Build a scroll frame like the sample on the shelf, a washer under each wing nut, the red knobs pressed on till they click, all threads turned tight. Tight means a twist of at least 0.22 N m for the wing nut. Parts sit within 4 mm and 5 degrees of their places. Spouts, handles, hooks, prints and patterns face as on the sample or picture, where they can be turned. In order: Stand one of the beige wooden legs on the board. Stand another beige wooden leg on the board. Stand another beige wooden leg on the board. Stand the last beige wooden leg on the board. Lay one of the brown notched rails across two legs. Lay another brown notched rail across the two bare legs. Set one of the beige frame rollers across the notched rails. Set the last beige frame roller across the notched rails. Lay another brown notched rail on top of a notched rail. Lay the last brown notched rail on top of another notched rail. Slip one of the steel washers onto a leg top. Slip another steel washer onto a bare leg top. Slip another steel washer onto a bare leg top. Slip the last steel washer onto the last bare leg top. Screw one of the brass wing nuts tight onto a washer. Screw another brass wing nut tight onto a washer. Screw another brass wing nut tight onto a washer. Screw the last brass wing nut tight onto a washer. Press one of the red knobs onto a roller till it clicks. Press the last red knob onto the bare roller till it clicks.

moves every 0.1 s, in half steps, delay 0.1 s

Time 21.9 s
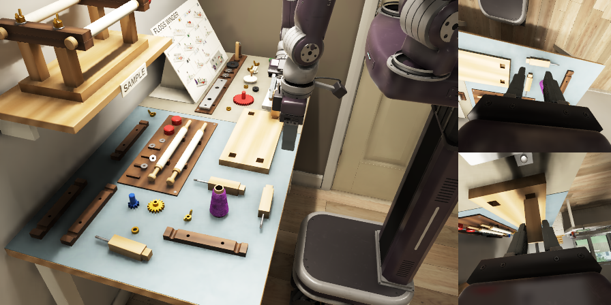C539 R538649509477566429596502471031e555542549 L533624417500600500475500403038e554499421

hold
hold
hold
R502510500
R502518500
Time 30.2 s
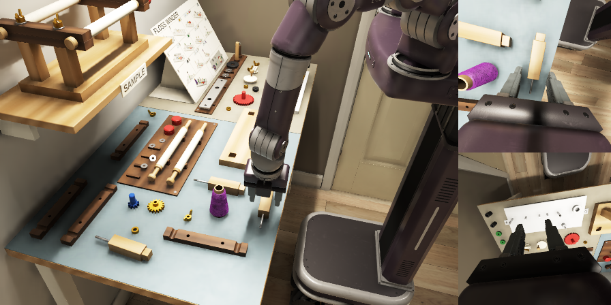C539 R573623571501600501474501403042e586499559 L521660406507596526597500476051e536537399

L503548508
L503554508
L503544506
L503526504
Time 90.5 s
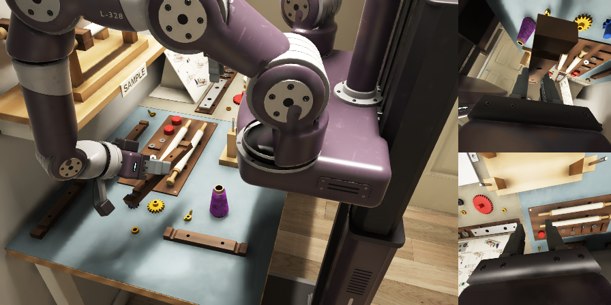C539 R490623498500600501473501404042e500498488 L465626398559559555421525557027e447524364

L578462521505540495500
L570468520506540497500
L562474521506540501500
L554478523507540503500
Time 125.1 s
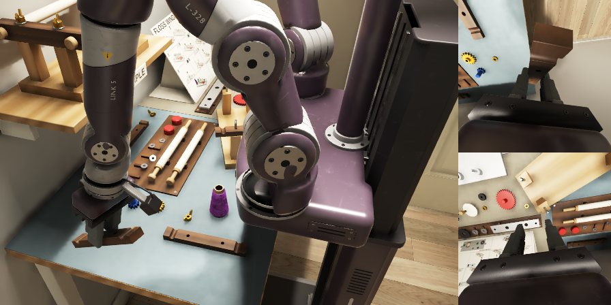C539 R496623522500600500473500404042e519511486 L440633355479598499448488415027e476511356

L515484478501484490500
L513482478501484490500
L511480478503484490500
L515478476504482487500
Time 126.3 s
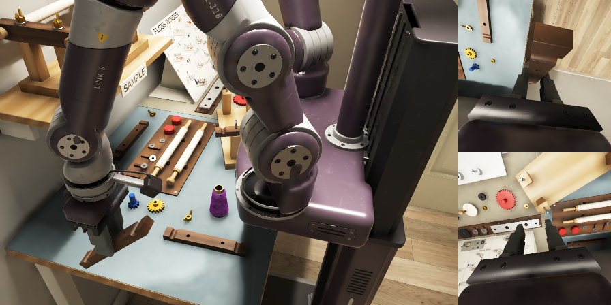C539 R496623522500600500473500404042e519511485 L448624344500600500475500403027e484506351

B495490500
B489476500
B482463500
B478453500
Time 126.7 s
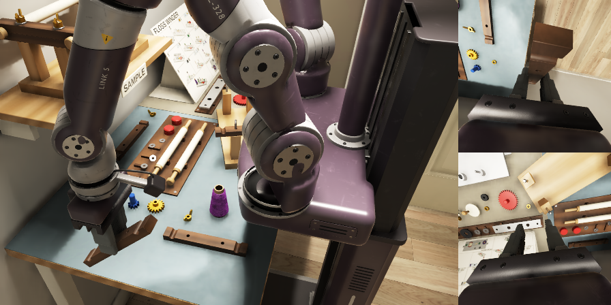C539 R499623524501600501473501404042e522511489 L451624346501600501475501403027e487506355

B475447500
B474446501
B475448501
B479456500
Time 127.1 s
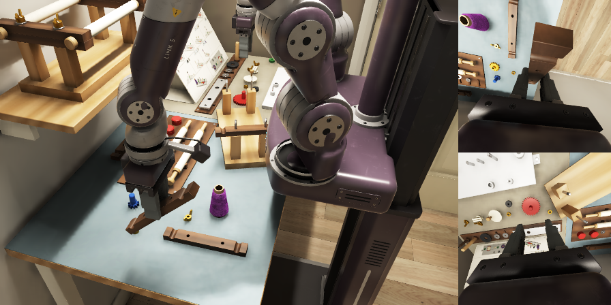C539 R515623544500600500473500404042e537511507 L467623366500600500475500403027e503506372

B484467500
B491480500
hold
L495502493
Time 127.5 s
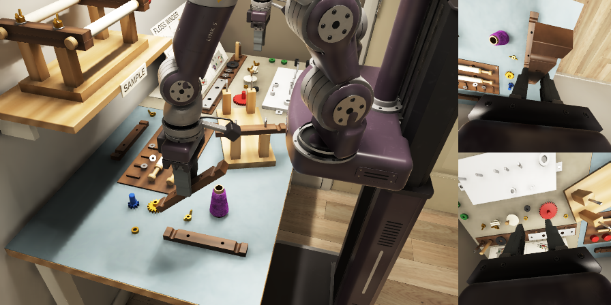C539 R526623556500600500473500404042e548511519 L478623379500600500475499403027e513507385

hold
hold
hold
hold
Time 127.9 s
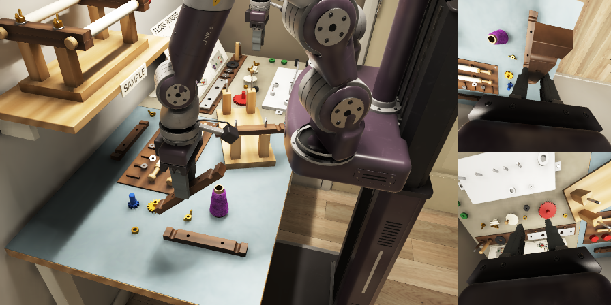C539 R524623555500600501473501404042e548511519 L477624377501600500475500403027e513506385

hold
hold
L501500524499516508500
L502500554497534519500
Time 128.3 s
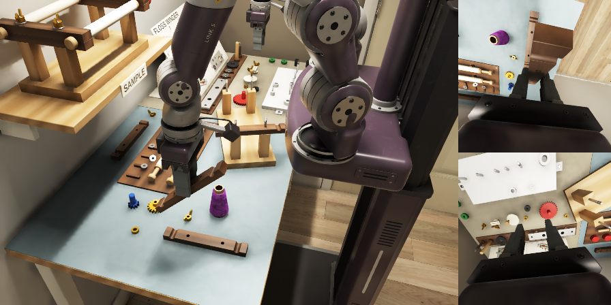C539 R525623556500600500473500404042e548511519 L477624378500600500475500403027e513506385

Re500498500 L503500580496552527500e538494539
Re500498500 L503504592497560533500e544502540
Re500498500 L505506588498558531500e539508533
Re500498500 L505506574499550524500e536512525
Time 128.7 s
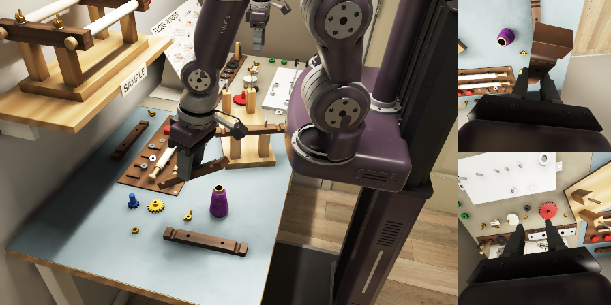C539 R525623556500600500473501404042e548511519 L477625393483598499446490417027e519506392

Re500498500 L504506568499544520500e549526517
Re500498500 L505508560499536518500e558532510
L510506553502528514500
L508504543502524512500e498502512
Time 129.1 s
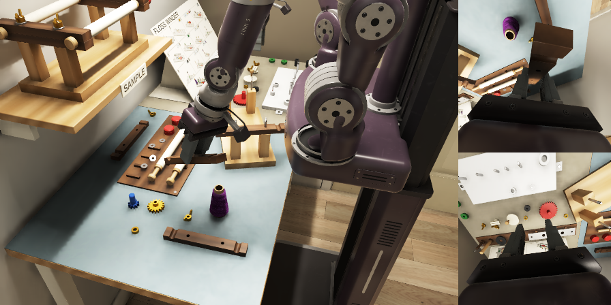C539 R525623556500600500473500404042e548511519 L478626406468595506424478438027e529510396

Re502500502 L505504536499522510500e480492517
L505504532497520510500e480494517
L505504532499520510500e488500516
L507500537501524510500e492504515
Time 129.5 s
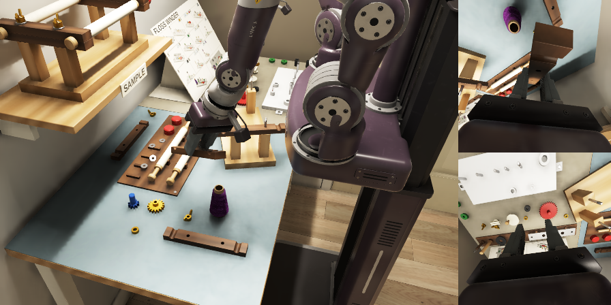C539 R525624556500600500473500404042e548511520 L479627414462592511418472451027e527510399

L515506564502540512500e489508524
Re504504497 L524508594502554516500
L530508609508560515500e489518536
L536506610516558510500
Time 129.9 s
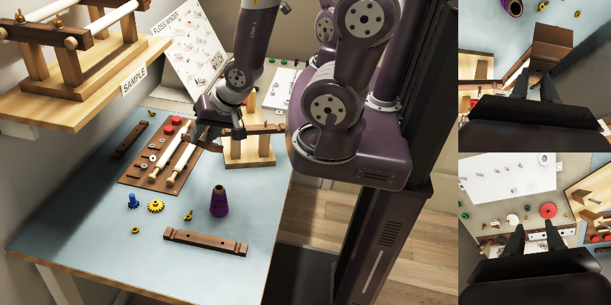C539 R525623556500600500473501404042e548511520 L482629427458588522410464475027e525512403

L540504611523554505500
L542502611530550498500
L546498611535548491500
L547494604536546487500
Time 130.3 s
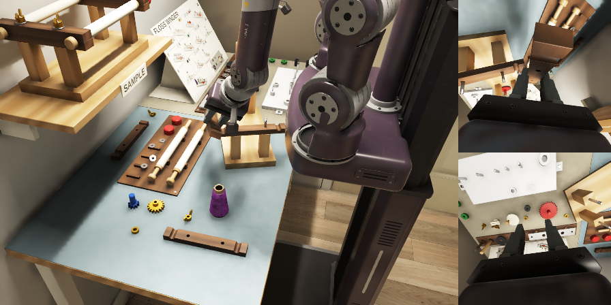C539 R525623556500600500473500404042e548511520 L489630450467581548408460505027e521516411

L548490598536544481500
L548488594535542477500
L546486584533542473500
L545486576528544472500
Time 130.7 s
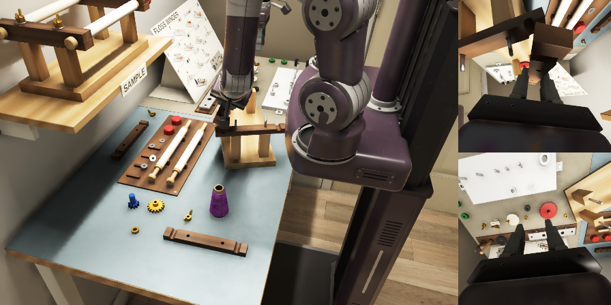C539 R525623556500600500473500404042e548511520 L499629472495569572408468524027e513521419

L544484566522548473500
L541484561519552475500
L538484553514554482500
L535486547508556487500
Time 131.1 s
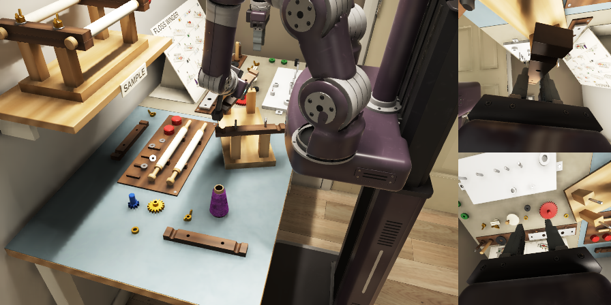C539 R525623556500600500473500404042e548511520 L508626488533553578416479550027e504529428

L530492538499558494500
L527496533494558499500
L522500525487558506500
L517504520484554512500
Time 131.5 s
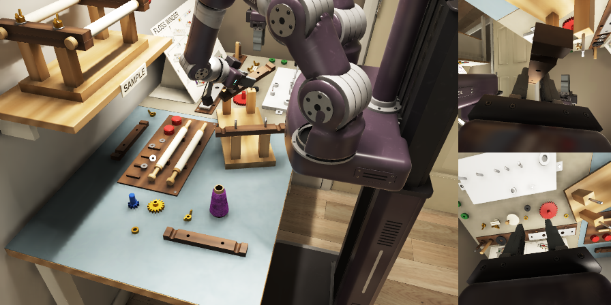C539 R525623556500600500473500404042e548511520 L515625497565550557443483580027e501536437

L510510513480548519500
L503516506479542521500
L500518500479532519500
L498518498480522517500
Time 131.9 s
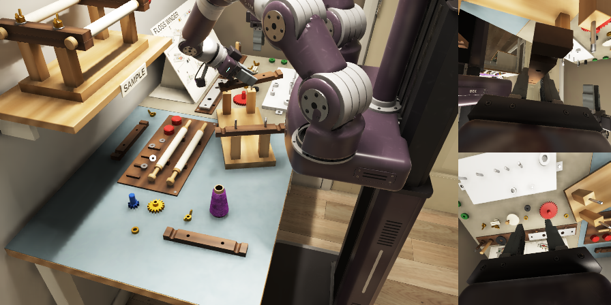C539 R525623556500600500473500404042e548511520 L517627501574564523477491597027e504541447

L498510498490512512500
L500502498497504505500
hold
hold
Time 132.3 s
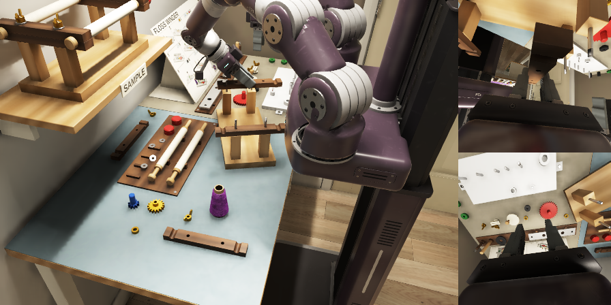C539 R525623556500600500473500404042e548511519 L517629501570571509488499599027e506544450

hold
hold
L503498495
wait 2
L502498498500502500500
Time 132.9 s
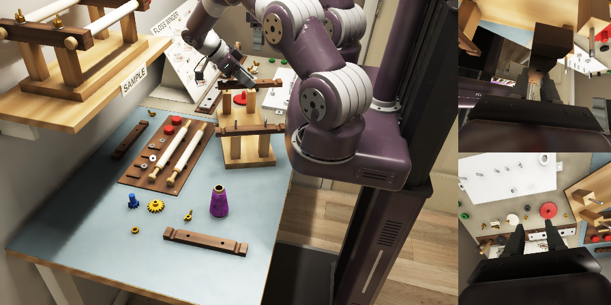C539 R525623556500600500473500404042e548511520 L517630501570571510488499599027e506544450

hold
L500498502500500498500
L490496518501494496500
L479494539503488492500
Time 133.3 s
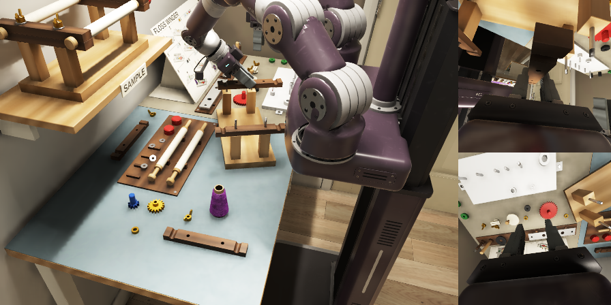C539 R525623556500600500473500404042e548511520 L517629501570570509488499599027e506544451

L472494557503484490500
L469494565504484487500
L473498554505486489500
L483500537503490493500
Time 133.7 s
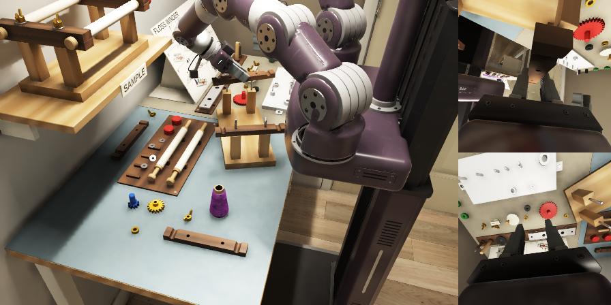C539 R525623556500600500473500404042e548511520 L512629512574565516479499598027e502554453

L492500517501494496500
hold
hold
hold
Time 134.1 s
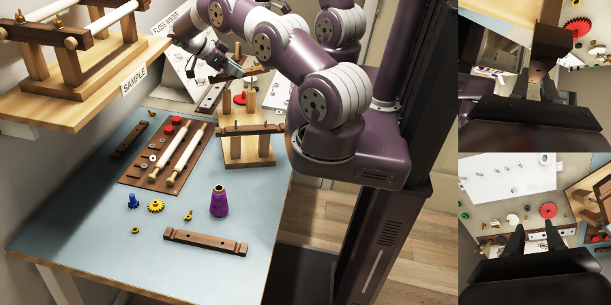C539 R525623556500600500473500404042e548511519 L509629517576562520475499597027e500561455

L502500498
L502502498
L502502498
L502502498
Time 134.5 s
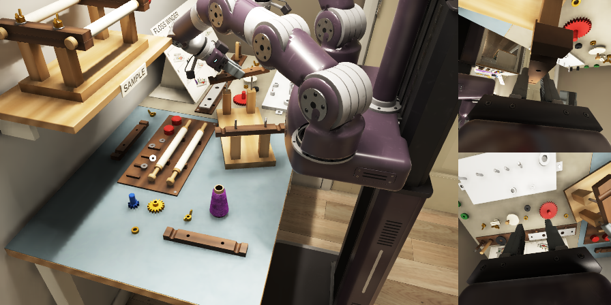C539 R525623556500600500473500404042e548511519 L509630517576562520475499597027e500561455

L502504498
L502504498
L504502497
L506500499
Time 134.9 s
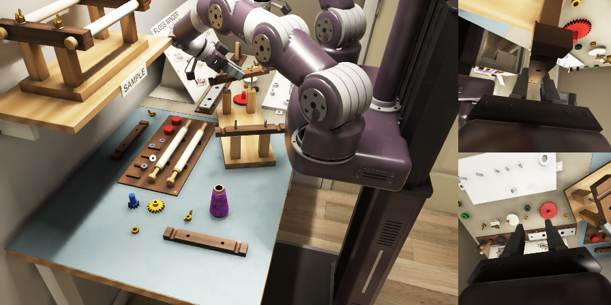C539 R525623556500600500473500404042e548511519 L509631517576562520475499597027e500562455

L506500499501500504500
L504500499499500508500
L504502497497500510500
L504502497496500515500
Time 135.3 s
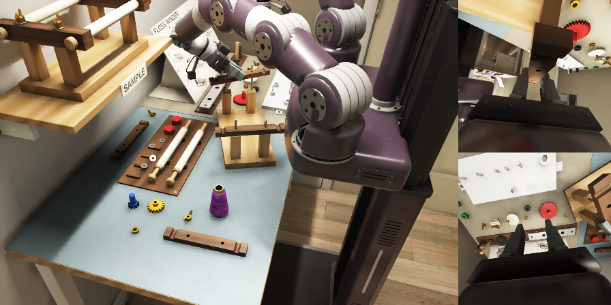C539 R525623556500600500473500404042e548511519 L510631517573565520475499597027e501560455

L502504498498500512500
L498502500499500506500
L496502501
L496500501
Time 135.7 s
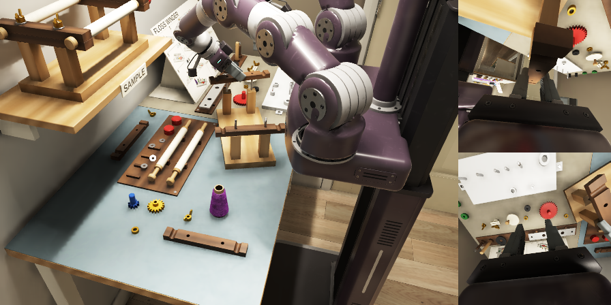C539 R525623556500600500473500404042e548511519 L510632518569570519475499597027e503558455

L498500498
L502500498
L504502497
L504504497500500502500
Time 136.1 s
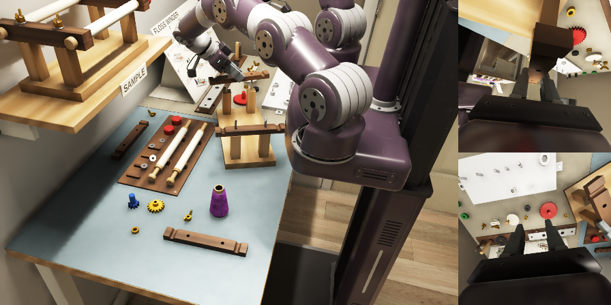C539 R525623556500600500473500404042e548511520 L510633518569570519475499597027e503559456

L502508498
L502508498
L502506498
hold
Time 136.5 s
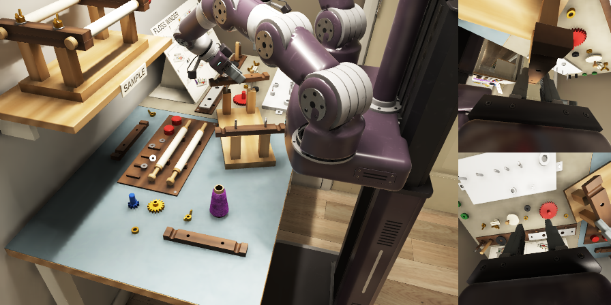C539 R525623556500600500473500404042e548511519 L510634518569570519475499597027e503560456

hold
hold
L501504496500500500500
L501506496
L501510496
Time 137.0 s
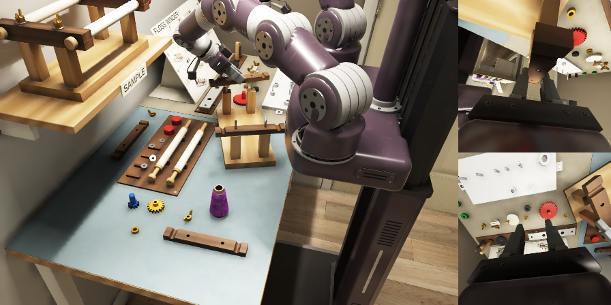C539 R525623556500600500473500404042e548511520 L510634518570569519475498597027e502560456

L502512498
L502512498
L501512496
hold
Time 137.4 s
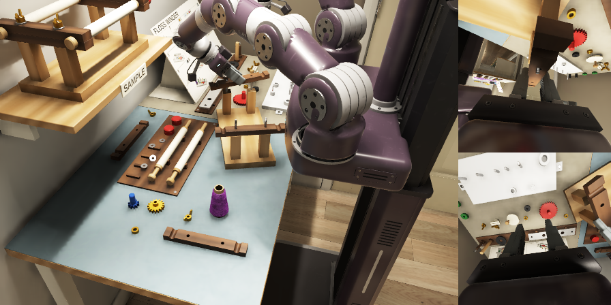C539 R525623556500600500473500404042e548511520 L510636518570568519475499597027e502562456

hold
L502506498499500504500
L502502498497500507500
L502498498497500508500
L502492498499500508500
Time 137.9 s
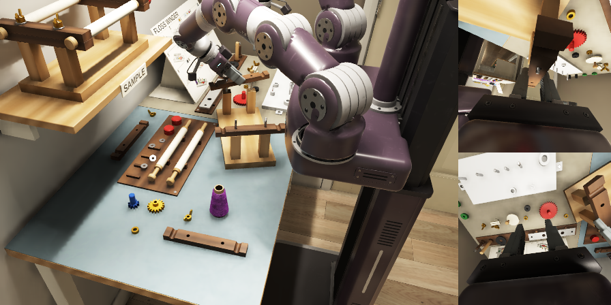C539 R525623556500600500473500404042e548511520 L510636518569570519475499597027e502561456

L501490496499500508500
L501488496497500510500
L503490495497500510500
L505492495
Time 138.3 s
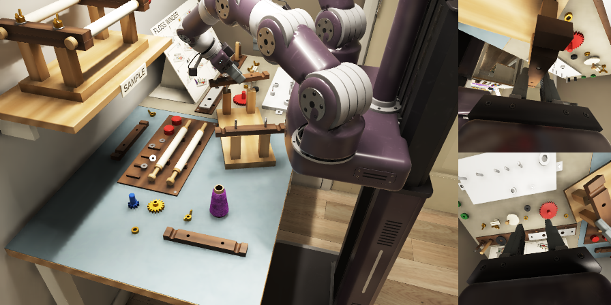C539 R525623556500600500473500404042e548511519 L510634518564575518475498597027e504557456

L507496495
L505498495
hold
L502502498
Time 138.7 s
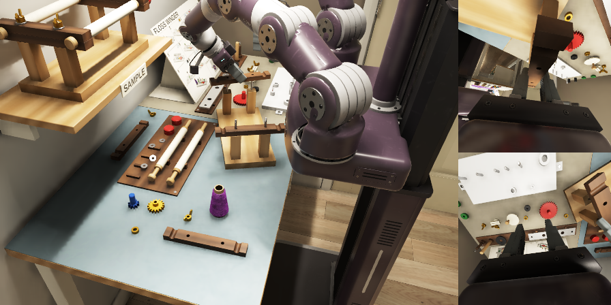C539 R525623556500600500473500404042e548511519 L510634517563576518475498597027e505554456

L500504498498500500500
L500506498
L500510498
L502514498
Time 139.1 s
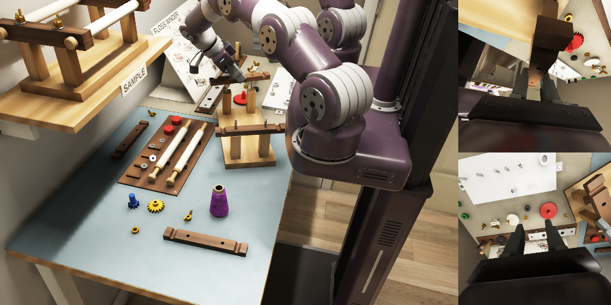C539 R525623556500600500473500404042e548511520 L510634517562576517475499597027e505555456

L502516498
L504520497
L503522495
hold
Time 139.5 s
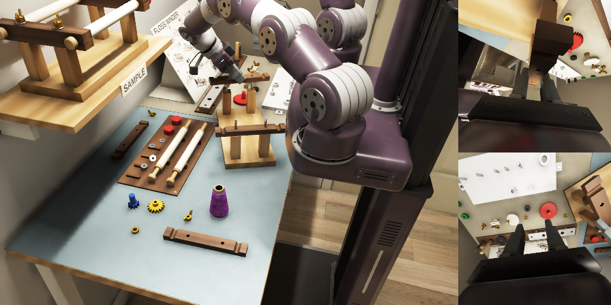C539 R525623556500600500473500404042e548511520 L510634518563576518475498597027e505556456

hold
L503518495
hold
L503516495498500500500
L503510495500500498500
L503504495499500496500
L504500497499500496500
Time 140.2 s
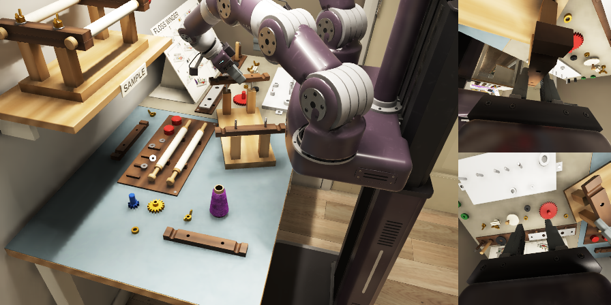C539 R525623556500600500473500404042e548511520 L510635518563575518475498597027e505556456

L504494497501500494500
L504494499
L504494501
L504496501
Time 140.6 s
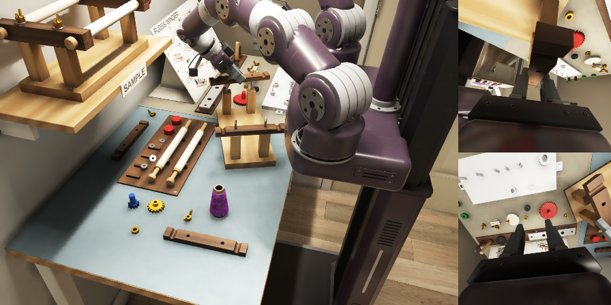C539 R525623556500600500473500404042e548511519 L510634518565573518475499597027e504557456

L504498501
L502500500
L502502498
L501504496
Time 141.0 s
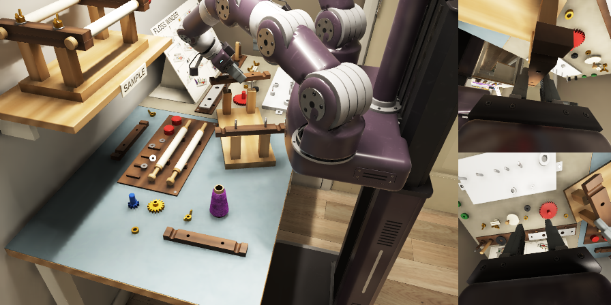C539 R525623556500600500473500404042e548511519 L510634518566573518475499597027e504557456

L501506496
L502510498
L502514498
L502518498
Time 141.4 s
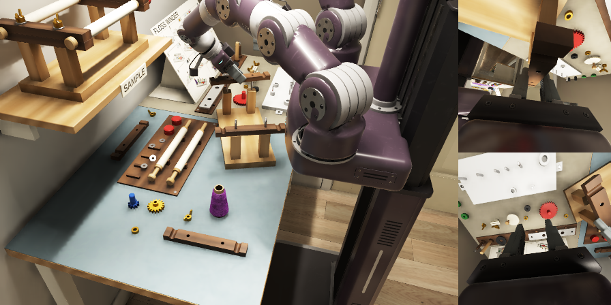C539 R525623556500600500473500404042e548511520 L510635518565574518475498597027e504557456

L504520497
L503520495
hold
hold
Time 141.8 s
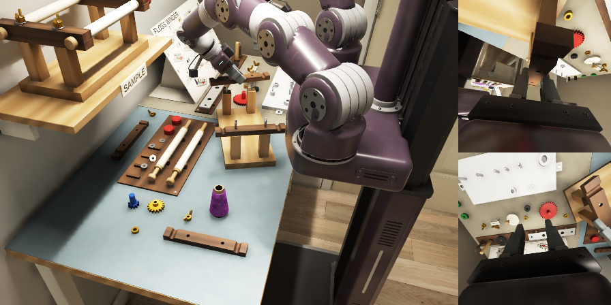C539 R525623556500600500473500404042e548511520 L510635518566573519475498597027e504559456

hold
L504514497
L504510497
L504506497
L503500495
L503494495
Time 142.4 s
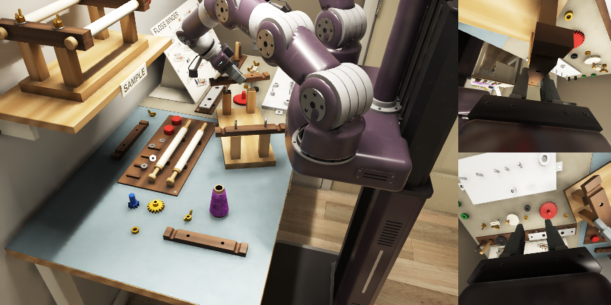C539 R525623556500600500473500404042e548511520 L510635518566573518475498597027e504559456

L501492496
L499492494
L499494492
hold
